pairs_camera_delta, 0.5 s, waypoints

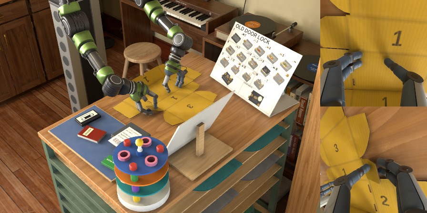R -36 10 1872, 50 65 57, -74 67 -11, 15, tips 0 -17 145, 12 16 147, -12 15 146. L 66 -95 2023, 5 80 60, -72 44 -54, 49, tips 0 33 144, 12 -33 146, -12 -34 145. Base. Camera 1160, -4 -80 -60

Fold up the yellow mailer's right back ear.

R: position x=+46 y=-56 z=+15 rotation rx=-0.8 ry=+0.0 rz=+0.7 grip=-1 thumb thumb_x=+0 thumb_y=+0 thumb_z=+0 index index_x=+0 index_y=-1 index_z=+0 middle middle_x=+0 middle_y=+0 middle_z=+0 | L: position x=-1 y=+10 z=+12 rotation rx=+0.4 ry=-0.4 rz=+0.6 grip=-15 thumb thumb_x=+0 thumb_y=-4 thumb_z=+0 index index_x=+0 index_y=+4 index_z=+0 middle middle_x=+0 middle_y=+4 middle_z=+0 | base forward=+0 left=+0 turn_left=+0.1
